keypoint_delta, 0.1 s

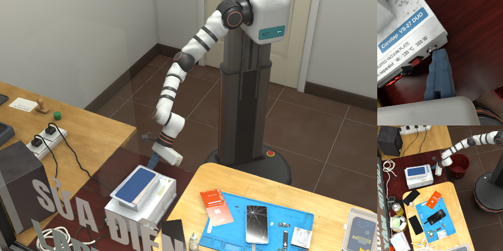R -177 1294 1277, -49 74 -46, -68 0 74, 0. Camera 2098, -1 64 77, 100 2 0

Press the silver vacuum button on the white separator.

R498499497503500497497500504
